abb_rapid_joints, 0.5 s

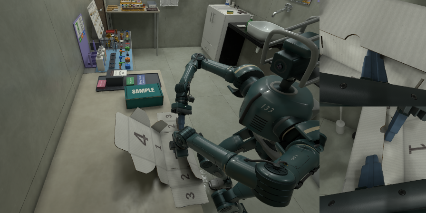R joints 88 59 -96 119 -68 37 -74, 418 -74 856, 14 78 -61, 82 26 51, 0. L joints 108 28 -116 98 -66 51 -121, 468 31 816, 4 -38 -93, 1 93 -37, 0. Torso joints 247. Base. Camera 637 527 1525, -13 -75 -65, -99 15 2
T_ROB_R: MoveAbsJ [88.4,59.2,-95.8,119.3,-68.0,36.6,-74.0], vmax, fine, tool0;
T_ROB_R: g_MoveTo 0.0;
T_ROB_L: MoveAbsJ [107.7,28.0,-115.8,98.2,-66.4,50.8,-120.8], vmax, fine, tool0;
T_ROB_L: g_MoveTo 0.0;
Set_torso [247.0];
Set_base [0.0,0.0,0.0];

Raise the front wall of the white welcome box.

T_ROB_R: MoveAbsJ [85.3,63.4,-94.7,123.0,-66.5,30.9,-74.4], vmax, fine, tool0;
T_ROB_L: MoveAbsJ [106.7,27.5,-116.3,97.9,-66.6,50.4,-120.9], vmax, fine, tool0;
Set_torso [246.1];
Set_base [0.1,0.0,0.0];
